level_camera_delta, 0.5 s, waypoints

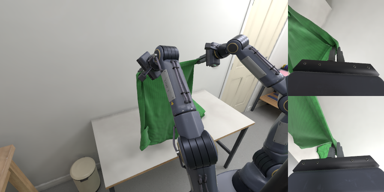R 308 296 814, -41 57 71, 3 -77 64, 5. L -15 296 668, -41 58 71, -63 -74 24, 5. Base. Camera 1016, 0 55 84, 100 1 0

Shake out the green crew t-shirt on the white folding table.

R500500500500500500502 L500500500500500500495
